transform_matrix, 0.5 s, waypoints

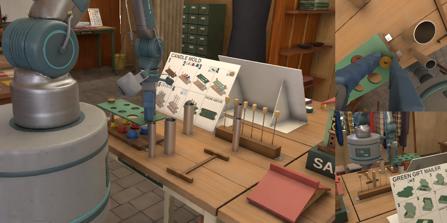R 362 264 116, 0 -1 -100, -45 -89 1, 27. Base. Camera 60 -791 522, 31 89 -33, 95 -32 3
matrix: 0.894 -0.448 0.001 0.362 -0.448 -0.894 -0.011 0.264 0.005 0.009 -1.000 0.116; gripper: 0.027
base: 0.000 0.000 0.000

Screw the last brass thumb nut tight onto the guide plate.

matrix: -0.024 -1.000 -0.001 0.354 -1.000 0.024 -0.005 0.276 0.005 0.001 -1.000 0.115; gripper: 0.000
